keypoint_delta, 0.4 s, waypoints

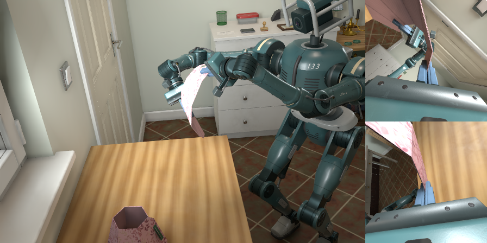R -26 680 1274, 38 72 -58, -91 41 -9, 1. L 37 474 1190, -54 33 77, -55 -83 -3, 1. Base. Camera 1667, -4 49 87, 100 8 0

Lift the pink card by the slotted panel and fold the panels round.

R488509491509482488512489493 L525513522479501481470496479 B500500500
